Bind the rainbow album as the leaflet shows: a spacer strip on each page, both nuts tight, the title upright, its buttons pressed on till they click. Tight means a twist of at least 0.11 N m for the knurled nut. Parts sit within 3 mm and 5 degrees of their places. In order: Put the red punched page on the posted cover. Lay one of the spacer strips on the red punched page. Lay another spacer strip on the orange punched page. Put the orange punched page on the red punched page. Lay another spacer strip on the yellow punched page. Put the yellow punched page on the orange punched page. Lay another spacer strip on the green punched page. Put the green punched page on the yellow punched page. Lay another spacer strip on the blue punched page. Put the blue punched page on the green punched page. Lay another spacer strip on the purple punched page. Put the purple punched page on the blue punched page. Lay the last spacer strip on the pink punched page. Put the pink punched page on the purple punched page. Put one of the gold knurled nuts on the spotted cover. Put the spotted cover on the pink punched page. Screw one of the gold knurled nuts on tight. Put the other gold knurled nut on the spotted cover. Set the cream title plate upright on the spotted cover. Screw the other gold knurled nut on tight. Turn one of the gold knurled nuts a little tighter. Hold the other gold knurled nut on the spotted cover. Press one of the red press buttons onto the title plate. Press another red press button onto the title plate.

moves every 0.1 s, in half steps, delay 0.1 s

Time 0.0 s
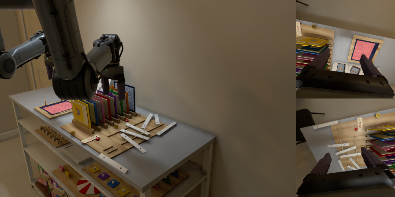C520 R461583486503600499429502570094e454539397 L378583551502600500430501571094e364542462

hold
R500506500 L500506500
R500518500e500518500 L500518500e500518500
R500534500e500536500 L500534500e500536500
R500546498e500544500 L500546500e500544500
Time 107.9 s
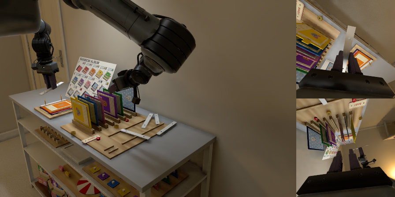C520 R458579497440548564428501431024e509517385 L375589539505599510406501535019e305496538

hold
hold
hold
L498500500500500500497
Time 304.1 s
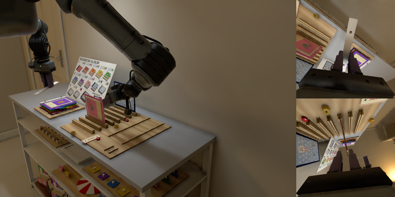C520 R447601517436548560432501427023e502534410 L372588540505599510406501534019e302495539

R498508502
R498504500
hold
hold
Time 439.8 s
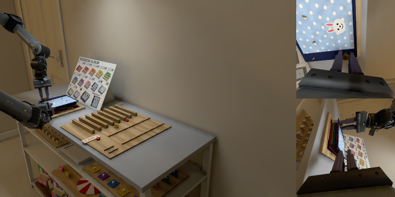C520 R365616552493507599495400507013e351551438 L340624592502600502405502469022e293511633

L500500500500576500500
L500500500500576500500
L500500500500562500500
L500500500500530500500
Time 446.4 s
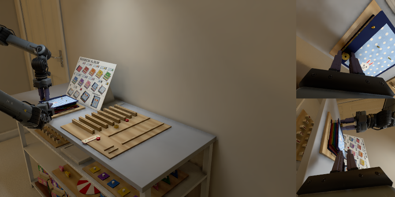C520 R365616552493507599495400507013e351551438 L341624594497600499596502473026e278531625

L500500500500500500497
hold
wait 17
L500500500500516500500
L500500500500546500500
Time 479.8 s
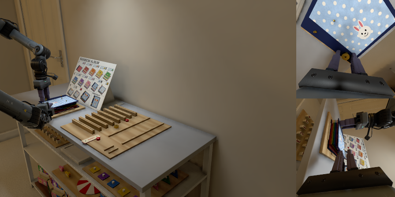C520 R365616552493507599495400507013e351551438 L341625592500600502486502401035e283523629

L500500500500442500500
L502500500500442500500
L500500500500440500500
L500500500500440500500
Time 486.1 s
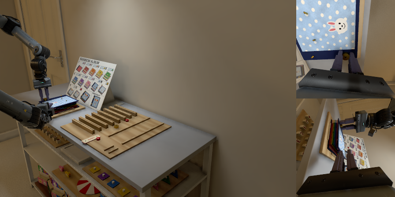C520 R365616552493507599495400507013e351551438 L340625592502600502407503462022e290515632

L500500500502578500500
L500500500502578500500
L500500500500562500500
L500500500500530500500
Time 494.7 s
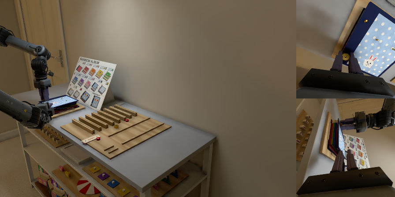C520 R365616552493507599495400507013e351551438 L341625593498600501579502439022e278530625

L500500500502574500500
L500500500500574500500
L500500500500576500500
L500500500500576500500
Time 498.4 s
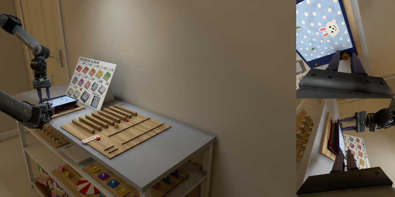C520 R365616552493507599495400507013e351551438 L340625593503600502403503475035e290515632

L500500500500500500496
hold
L500500500500500500496
hold
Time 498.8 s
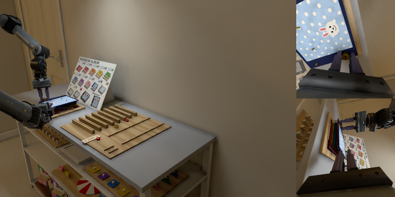C520 R365616552493507599495400507013e351551438 L340625593503600502403503475023e290515632

L500500500500500500496
hold
L500500500500500500496
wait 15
L500500500500506500500
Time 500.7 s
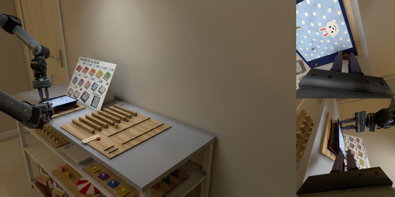C520 R365616552493507599495400507013e351551438 L340625593502600502403503475022e290515632

L500500500500518500500
L500500500500528500500
L500500500500530500500
L500500500500530500500
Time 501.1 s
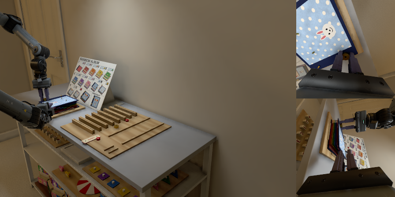C520 R365616552493507599495400507013e351551438 L340625593503600501400503493022e291513633

L500500500500530500500
L500500500500530500500
L500500500502530500500
L500500500502530500500
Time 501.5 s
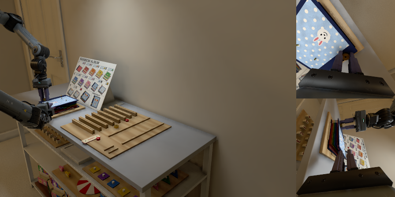C520 R365616552493507599495400507013e351551438 L340625593503600501401503516022e293511633

L500500500500524500500
L500500500500512500500
hold
hold
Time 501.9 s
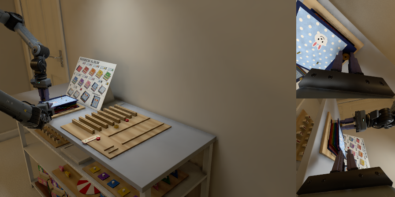C520 R365616552493507599495400507013e351551438 L339625593503600501404503527022e294510633

L500500500500500500515
L500500500500500500513
hold
hold
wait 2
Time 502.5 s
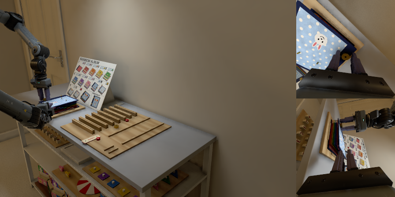C520 R365616552493507599495400507013e351551438 L339625593503600501404503527035e294510633

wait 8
L500500500500488500500
L500500500500464500500
L500500500500446500500
L500500500498440500500
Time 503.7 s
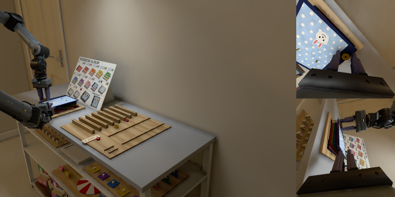C520 R365616552493507599495400507013e351551438 L340625593503600501401503515035e293511633

L500500500498440500500
L500500500500442500500
L498500500500442500500
L500500500500440498500
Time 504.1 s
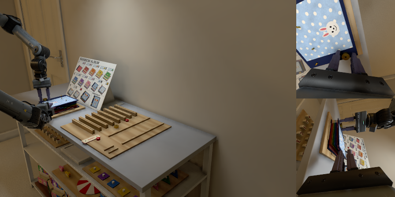C520 R365616552493507599495400507013e351551438 L340625592502600502407503464035e289516632

L500500502500440500500
L500502500498440500500
L500500500500440500500
L498500500500442500500
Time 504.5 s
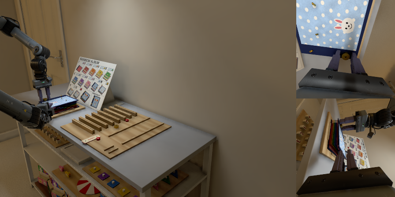C520 R365616552493507599494400507013e351551438 L340625592502600502429503429035e286519631

L500500500500442498500
L500500500500440500500
L500500498498440500500
L502500498498442500500
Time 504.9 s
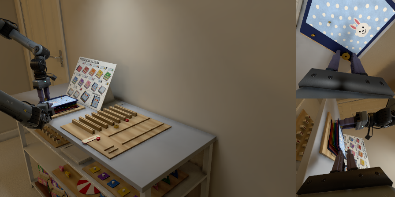C520 R365616552493507599495400507013e351551438 L341625593501600502469502405035e283522630

L500500500500442500500
L502500500500440500500
L500500500500440500500
L500500500500440500500
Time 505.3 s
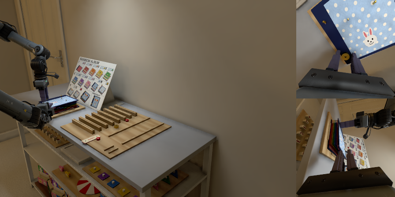C520 R365616552493507599495400507013e351551438 L341625593500600502514502401035e281526628

L500502500500440500500
L500500500500442498500
L500500498498442498500
L500500500498440500500
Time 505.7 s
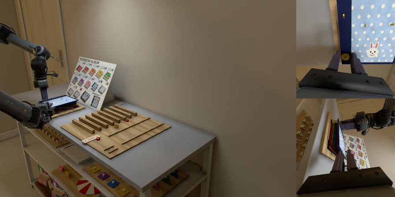C520 R365616552493507599494400507013e351551438 L342625593500600501562501421035e277530626

L500500500500440500500
L500500500500440500500
L498500500500440500500
L498500500500454500500
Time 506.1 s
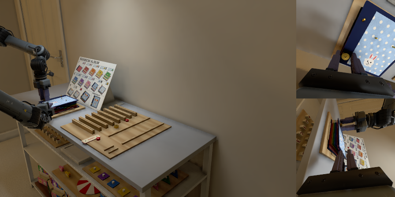C520 R365616552493507599495400507013e351551438 L341625594500600500591500458035e275533623

L500500500500478500500
hold
hold
hold
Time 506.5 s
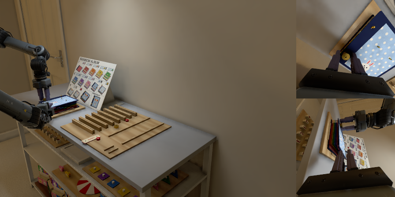C520 R365616552493507599495400507013e351551438 L341625594500600500596500473035e275534623

hold
L502500500
hold
hold
hold
L500500500500500500496
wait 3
L500500500500500500496
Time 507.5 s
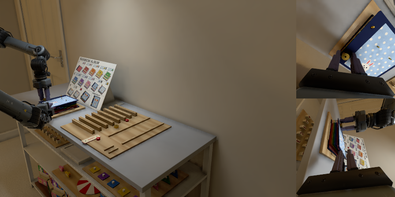C520 R365616552493507599495400507013e351551438 L341625594500600500596500472031e275534623

hold
L500500500500500500496
hold
L500500500500500500496
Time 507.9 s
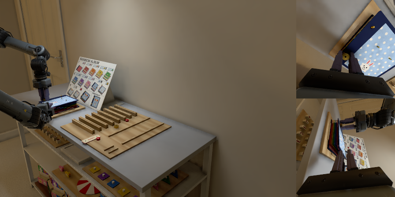C520 R365616552493507599495400507013e351551438 L341625594500600500596500472023e275534623

hold
L500500500500500500496
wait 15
L500500500500514500500
L500500500500544500500
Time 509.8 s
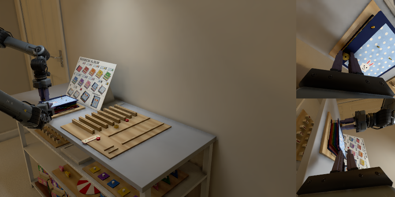C520 R365616552493507599495400507013e351551438 L341625594500600500595500468022e275533623

L500500500500568500500
L500500500502574500500
L500500500502574500500
L500500500502574500500
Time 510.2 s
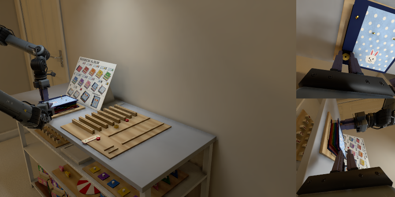C520 R365616552493507599495400507013e351551438 L341625593500600501565501424022e277530626

L500500500502574502500
L500500500502576502500
L500500500500576500500
L500500500502574500500
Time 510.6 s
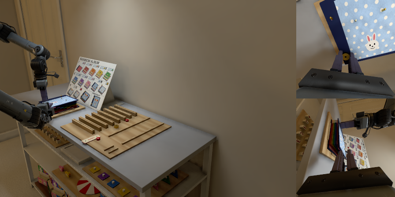C520 R365616552493507599494400507013e351551438 L341625593500600502519501402022e280527628

L500500500502574500500
L500500500502576500500
L500500500502576500500
L500500500502574500500
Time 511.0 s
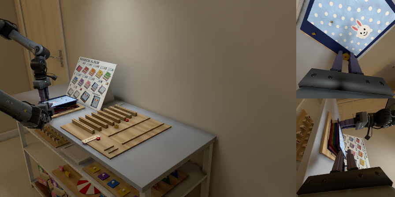C520 R365616552493507599495400507013e351551438 L341625592501600502455502411022e284521630

L500500500502574500500
L500500500502576500500
L500500500502576500500
L500500500502574500500
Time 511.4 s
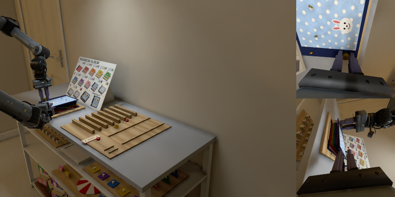C520 R365616552493507599495400507013e351551438 L340625592502600502413503450022e288517632

L500500500502560500500
L500500500502530500500
hold
hold
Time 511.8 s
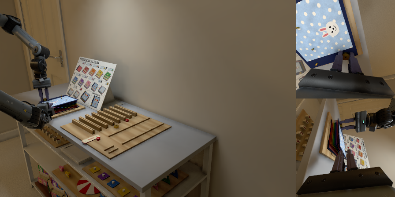C520 R365616552493507599495400507013e351551438 L340625593503600502403503475022e290515632

L500500500500500500514
L500500500500500500513
hold
hold
hold
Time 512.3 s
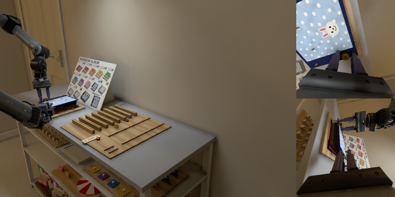C520 R365616552493507599495400507013e351551438 L340625593503600502403503475035e290515632

hold
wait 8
L500500500500494502500
L500500500500482504500
L500500500498450502500
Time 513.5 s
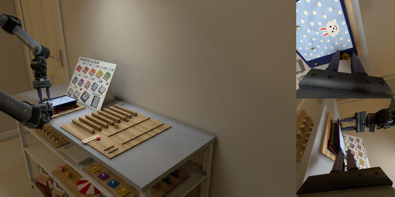C520 R365616552493507599495400507013e351551438 L340625593502600502404502472035e290515632

L498500500500418500500
L498498500500404500500
L500498498500402500500
L500500502500402500500
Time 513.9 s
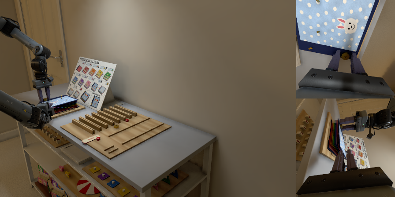C520 R365616552493507599495400507013e351551438 L340625592500600502446501416035e285521630

L500502500500400500500
L500502500500400500500
L502500500500402500500
L500500500500402500500
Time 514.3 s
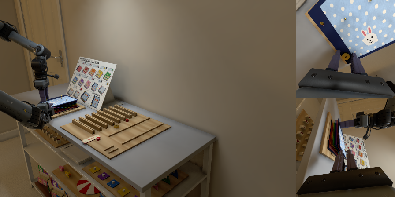C520 R365616552493507599495400507013e351551438 L341625593499600501520501402035e281526628

L500500500502402500500
L500500500500400500500
L500500500500408500500
L500502502500444500500
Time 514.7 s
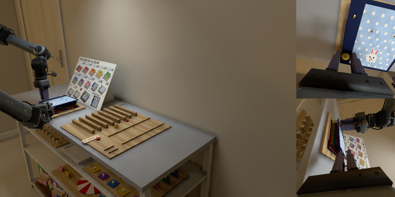C520 R365616552493507599495400507013e351551438 L341625594498600500582501442035e277531624

L500502500500482500500
hold
hold
L500498500500500500495
hold
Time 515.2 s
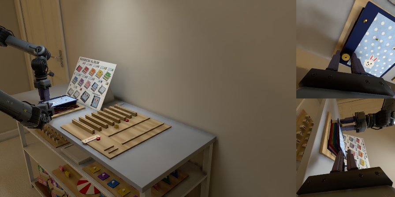C520 R365616552493507599495400507013e351551438 L341625594498600500586501449035e277532624

L500500500
hold
hold
L500500500500500500495
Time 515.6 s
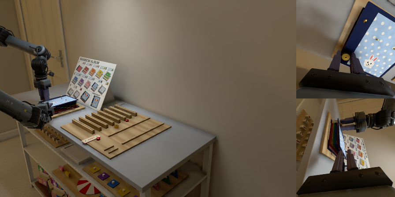C520 R365616552493507599495400507013e351551438 L341625594498600500586501449030e277532624

hold
L500500500500500500495
hold
L500500500500500500495
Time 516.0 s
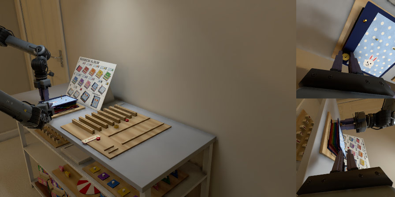C520 R365616552493507599495400507013e351551438 L341625594498600500586501449022e277532624

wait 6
L500500500500512500500
L500500500500524500500
L500500500500528500500
L500500500500526500500
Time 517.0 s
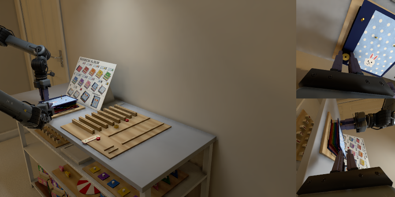C520 R365616552493507599495400507013e351551438 L341625594498600500580501440022e277531625

L500500500500520500500
L500500500500512500500
L500500500500510500500
L500500500500510500500
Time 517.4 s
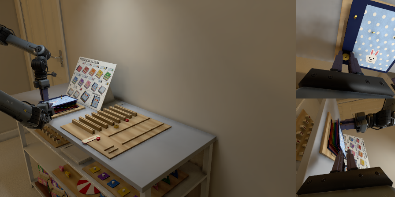C520 R365616552493507599495400507013e351551438 L341625593498600500571501430022e278530625

L500500500500508500500
L500500500500508500500
L500500498500510500500
L500500498500510500500
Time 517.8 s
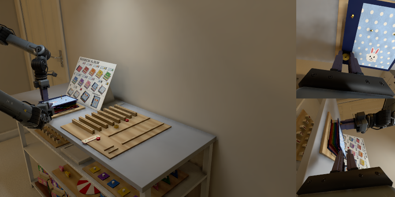C520 R365616552493507599495400507013e351551438 L341625593498600500566501425022e278530626

L500500498500510500500
L500500498500510500500
L500500498500510500500
L500500498500510500500
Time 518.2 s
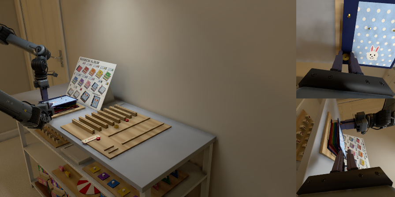C520 R365616552493507599495400507013e351551438 L341625593498600500560501420022e279529626

L500500498500508500500
L500500498500508500500
L500500498500510500500
L500500498500510500500
